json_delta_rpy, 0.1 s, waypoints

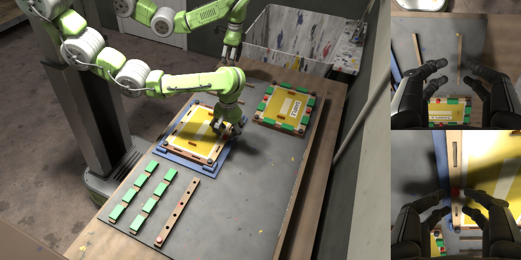R 588 -35 67, 0 14 -99, -100 0 0, 30, tips 18 -24 146, 18 22 146, -18 19 146, -18 -18 146. L 460 314 130, 0 0 -100, 0 100 0, 30, tips 18 23 146, 18 -23 146, -18 -23 147, -18 23 147. Base. Camera 801 -720 813, -31 62 -72, 89 45 0

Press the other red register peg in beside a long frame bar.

{"right": {"position": {"x": -4.2, "y": -102.9, "z": 20.0}, "rotation": {"roll": 0.1, "pitch": 0.4, "yaw": -0.4}, "grip": 0.22, "thumb": {"thumb_x": 1.0, "thumb_y": 2.0, "thumb_z": 0.0}, "index": {"index_x": 0.0, "index_y": -0.7, "index_z": 0.7}, "middle": {"middle_x": 0.0, "middle_y": 3.1, "middle_z": 0.1}, "ring": {"ring_x": 0.0, "ring_y": -3.3, "ring_z": 0.0}}, "left": {"position": {"x": -0.3, "y": -0.6, "z": 0.3}, "rotation": {"roll": 0.1, "pitch": -0.8, "yaw": 0.1}, "thumb": {"thumb_x": 0.0, "thumb_y": 0.8, "thumb_z": 0.3}, "index": {"index_x": 0.0, "index_y": -0.6, "index_z": -0.3}, "middle": {"middle_x": 0.0, "middle_y": 0.4, "middle_z": 0.0}, "ring": {"ring_x": 0.0, "ring_y": -0.4, "ring_z": 0.0}}, "base": {"forward": 0.7, "left": 0.1, "turn_left": 0.0}}
